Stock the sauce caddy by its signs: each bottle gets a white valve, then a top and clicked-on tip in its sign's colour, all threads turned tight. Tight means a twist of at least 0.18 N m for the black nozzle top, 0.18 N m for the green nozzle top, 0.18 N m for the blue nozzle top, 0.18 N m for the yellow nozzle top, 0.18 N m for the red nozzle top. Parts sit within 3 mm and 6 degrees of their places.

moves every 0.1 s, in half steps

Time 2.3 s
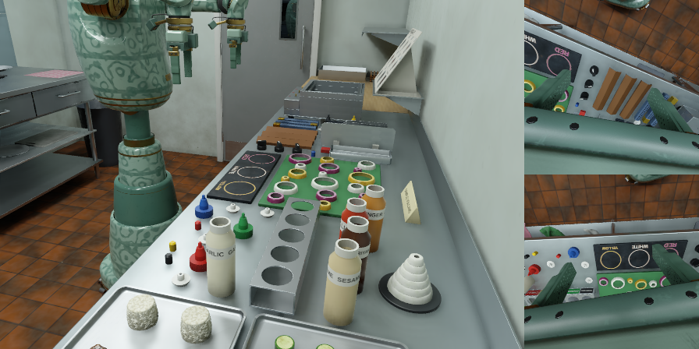C524 R448550527501600500509500600110e384469505 L480553626500600501508499600110e467498696

hold
L500488513500498500500
L501472534500494500500
R498498501 L503454556500492500500
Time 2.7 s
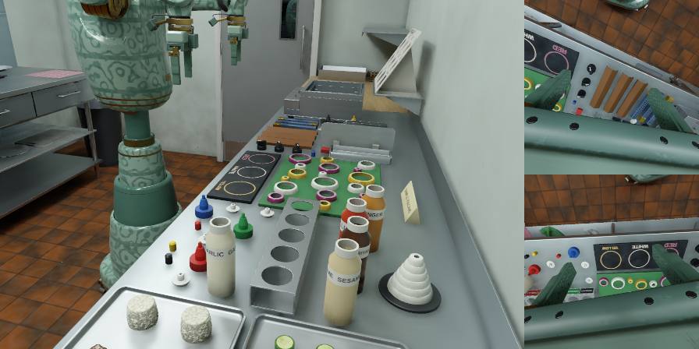C524 R448550526501600500509500600110e384469505 L480549630501600501506499600110e467496699

L504438575500488500500
L505430582500486500500
L504428585500486500500
L504430585501486502500
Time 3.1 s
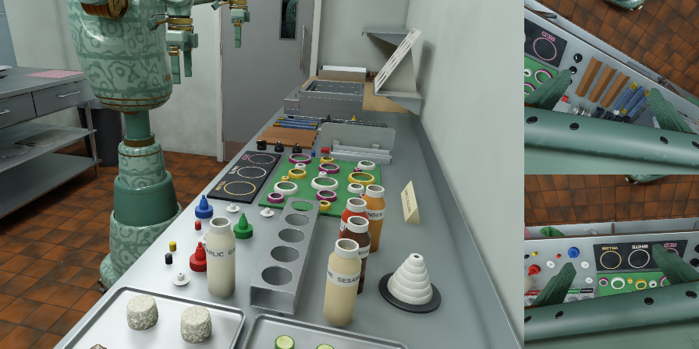C524 R448550527501600500509500600110e384469505 L481535647501600500496500600110e464485715

L506430584501486502500e472462569
L506438574501488502500
L502452559501490502500
L501468537
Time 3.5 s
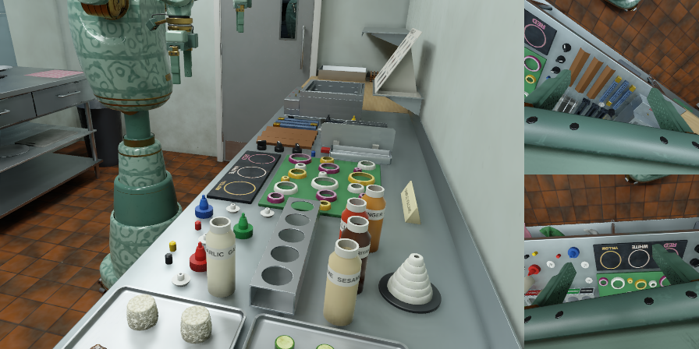C524 R448550527501600500509500600110e384469505 L481523661500600500488500599110e458478728

hold
hold
hold
hold
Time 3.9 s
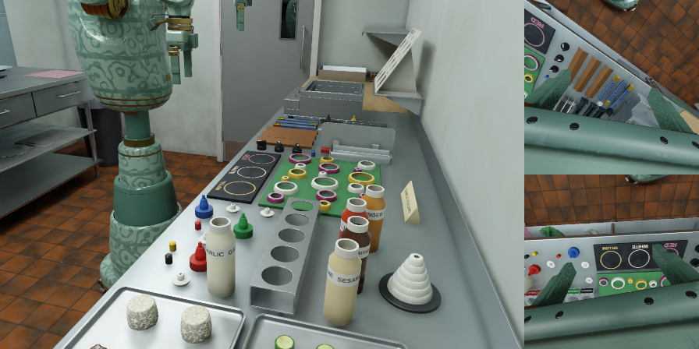C524 R448550527501600500509500600110e384469505 L481522662500600500488500599110e457477729

hold
R499498498500502500500
R498498497502506499500
R497498492503510498500
R496498491503512498500e482514493
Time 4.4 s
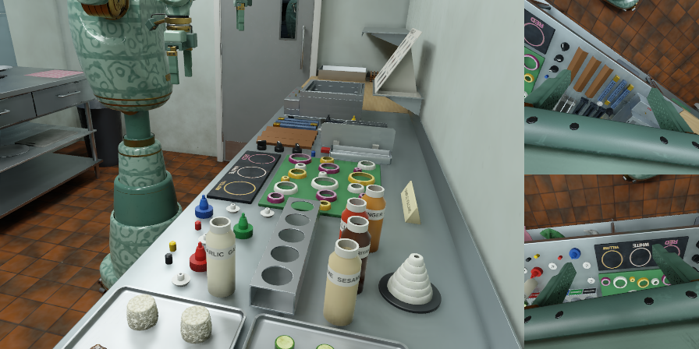C524 R448549525502600501514499599110e382469505 L481522662500600500488500599110e457477729

R493498490504516499500e481520492
R494498489506520498500e478522491
R494500489509522498500e476526491
R494500492509524498500e474534489
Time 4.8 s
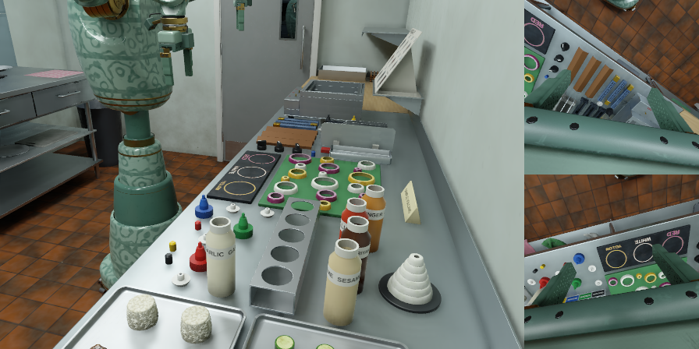C524 R446549523504600506528493596110e378474503 L481522662500600500488500599110e457477729

R495504496512524499500e477536490
R497504500512524499500e480540490
R501506504513524500500e487546490
R504508512516524501500e490550490
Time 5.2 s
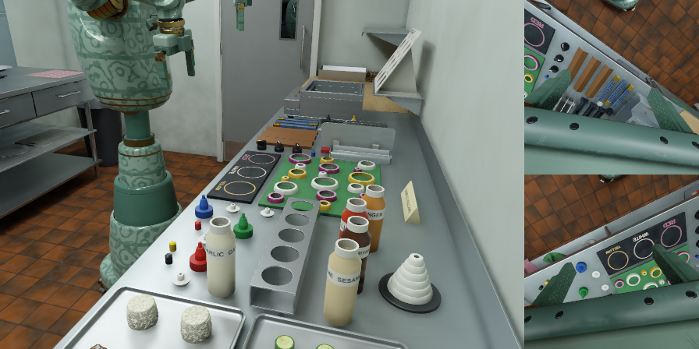C524 R446551523506599515545484588110e374483501 L481522662500600500488500599110e457477729

R510508520517524502500e498550491
R515506526517522502500e507552492
R519504531517518502500e515550493
R525500536515514503500e525544496
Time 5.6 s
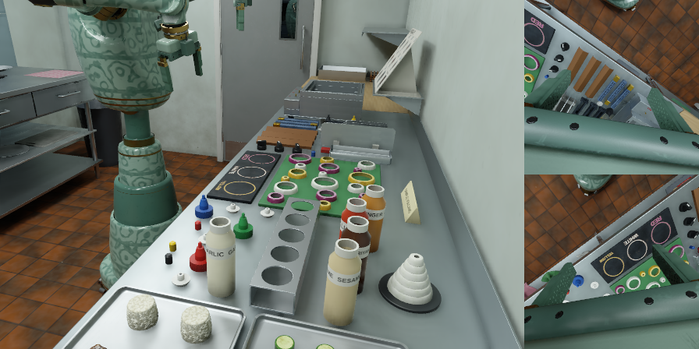C524 R450552529507596526558475578110e374493499 L481522662500600500488500599110e457477729

R529498541515512506500
R531492544510510507500
R532486546508508507500e547524502 Le499500498
R533482543505508506500e552512503
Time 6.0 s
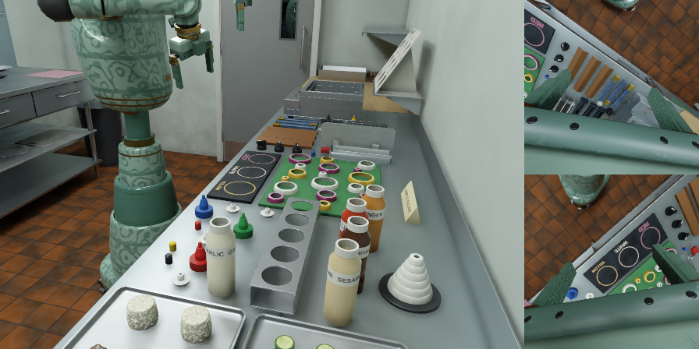C524 R456550538505594533564472571110e383501499 L482522662500600500488500599110e457477729

R536476543503506508500e558500503
R534472542498504507500e560492507
R531466534493504508500e553484507
R527464529490506507500e553478510
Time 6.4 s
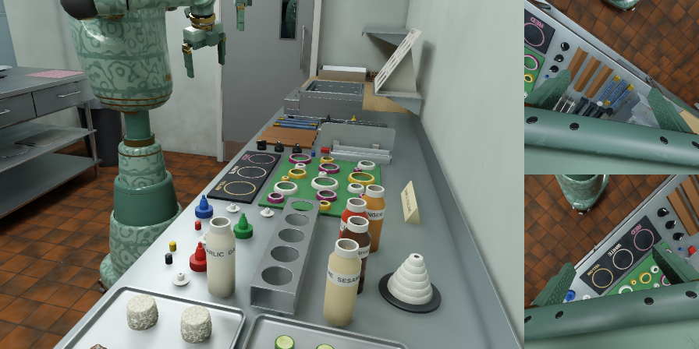C524 R463544546500595530568478569110e395500501 L481522662500600500488500599110e457477729

R524462525489506506500e547468512 Le500500500
R521460517485506504500e543460513 Le500502500
R519460511484508502500e537460515
R516458505482508503500e532454516
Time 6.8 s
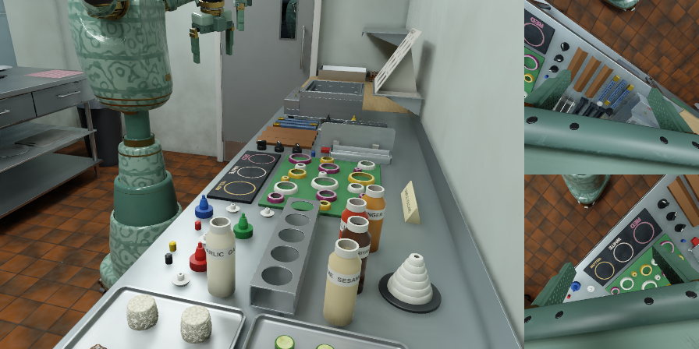C524 R468536549499598520573487567110e405492504 L481522662500600500488500599110e457477729

R514460502484510502500e528454517
R512460499483510501500e518456514
R506462495483510501500e513458513
R505466494484510499500e510460513
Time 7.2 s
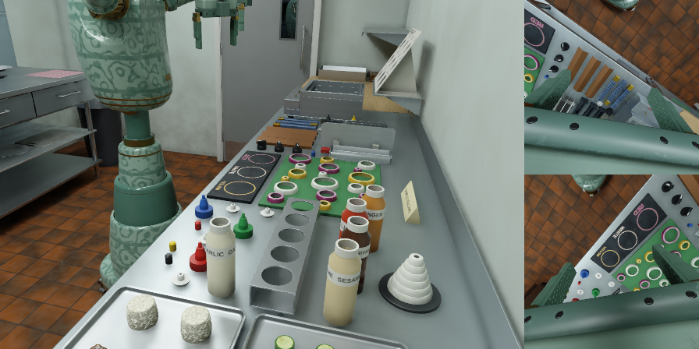C524 R470528549499600508578496563110e409483507 L481522662500600500488500599110e457477729

R505470494487510500500e506466511
R504474495489508499500e503468510
R501480494492506499500
R501484494494504499500
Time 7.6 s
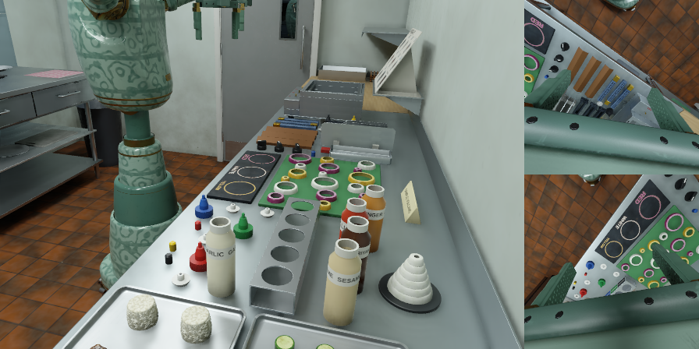C524 R471523548500600501581500558110e410476509 L481522662500600500488500599110e458477729

hold
R499496498
hold
hold
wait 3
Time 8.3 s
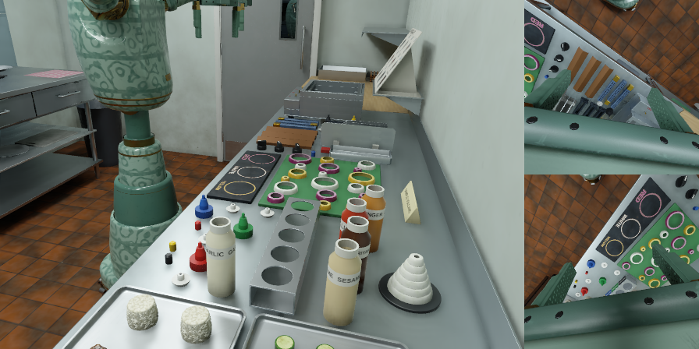C524 R471522547500600500581500558110e410476509 L481522662500600500488500599110e457477729

R500506500 L500504500e497496502
R500516500e503518500 L500516500e494496502
R500528500e504534499 L500528500e494504502
R500538500e505548496 L500538500e496514501
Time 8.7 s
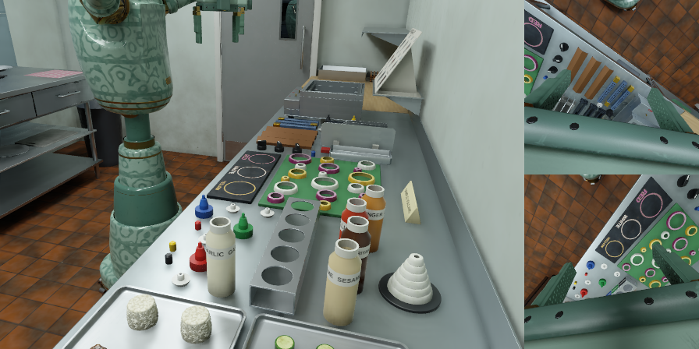C524 R471527547500600500581500558110e410479509 L482527662500600500488500599110e457477729

R500548500e505554496 L500548500e497522502
R500554500e505556496 L500554500e498530501
R500552500e505556496 L498552501e500534503
R498546501e505552496 L498546501e501534502
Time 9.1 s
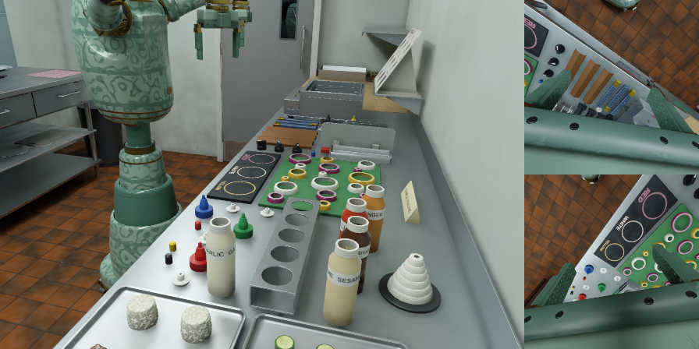C524 R471538547500600500581500558110e411491508 L482538662500600500488500599110e457483729

R498538501e506546498 L500538500e501532502
R498538501e506546498 L500538500e503532500
R500538500e506544498 L500538500e501530502
R500542500e505546496 L500540500e501532502
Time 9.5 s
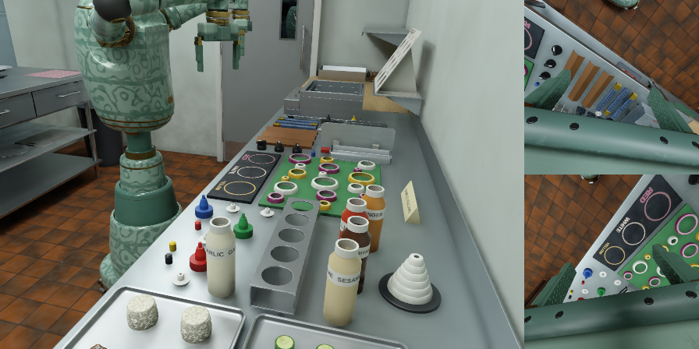C524 R471546547500600500581500558110e412501507 L482546662500600500488500599110e457490729

R500542500e505548496 L498542501e504536502
R500534500e506542498 L498536501e501530502
R498538501e506546498 L498538501e503532500
R498542501e506552495 L498542501e504536502
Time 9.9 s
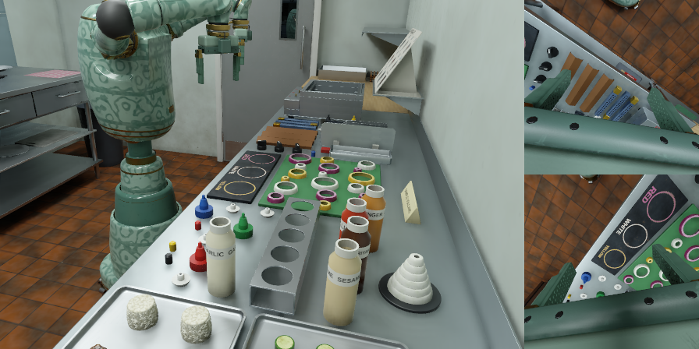C524 R471555547500600500581500558110e413511506 L482555662500600500488500599110e458497729

R500540500e505548496 L500540500e504534502
R499544498e505550496 L500542500e504534502
R497542500e506552495 L498542501e503532500
R497538500e506552495 L498538501e503530500
